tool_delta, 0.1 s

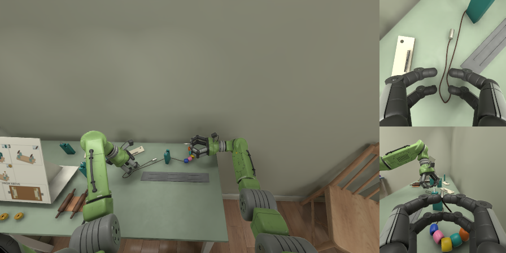R -1 562 491, -100 3 2, 2 0 100, 1, tips 19 -9 131, 18 8 131, -18 6 130, -18 -6 130. L -291 623 424, 26 93 24, 65 1 -76, 19, tips 18 17 131, 18 -17 131, -18 -18 130, -18 18 131. Base. Camera 664, 0 65 76, 100 0 0

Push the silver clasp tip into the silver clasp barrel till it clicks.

R500500500500500500499t500508495i500487492m500490494r500510494 L524506510499482505500t500500500i500500500m500501500r500500499 B500500500
